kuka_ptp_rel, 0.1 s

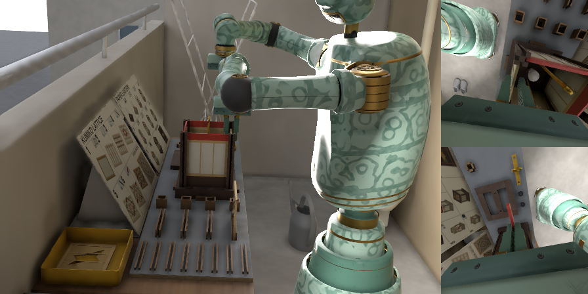R joints 114 55 -91 114 -118 118 108, 446 -247 1046, 0 1 -100, -100 -4 0, 4. L joints 96 11 -87 104 124 -113 42, 410 -16 952, 0 -1 -100, 100 4 0, 16. Torso joints 286. Base. Camera 397 1537 1415, 3 -95 -31, -100 -4 4

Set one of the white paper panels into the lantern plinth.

R: PTP_REL {A1 -0.02, A2 -0.02, A3 -0.02, A4 -0.06, A5 0.00, A6 -0.02, A7 -0.03}
R: GRIP(0.2)
L: PTP_REL {A1 0.54, A2 0.01, A3 0.10, A4 0.04, A5 0.63, A6 -0.10, A7 0.11}
